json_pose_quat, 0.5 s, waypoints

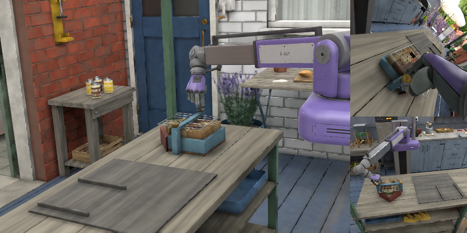R 645 -337 127, -1 -1 -100, -24 97 -1, 18, tips 15 29 122, 24 62 123, 6 62 123, -8 29 64, -17 31 56. Base. Camera -116 1520 674, 41 -87 -28, -91 -42 -5
{"arm": {"position": [0.645, -0.337, 0.127], "rotation": [0.007, 0.121, -0.993, 0.004], "gripper": 0.018, "thumb": [0.015, 0.029, 0.122], "index": [0.024, 0.062, 0.123], "middle": [0.006, 0.062, 0.123], "ring": [-0.008, 0.029, 0.064], "little": [-0.017, 0.031, 0.056]}, "base": [0.000, 0.000, 0.000]}

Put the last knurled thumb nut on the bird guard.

{"arm": {"position": [0.645, -0.338, 0.126], "rotation": [0.007, -0.308, -0.952, 0.000], "gripper": 0.003, "thumb": [0.016, 0.044, 0.118], "index": [0.023, 0.057, 0.122], "middle": [0.006, 0.057, 0.121], "ring": [-0.008, 0.028, 0.063], "little": [-0.017, 0.031, 0.057]}}
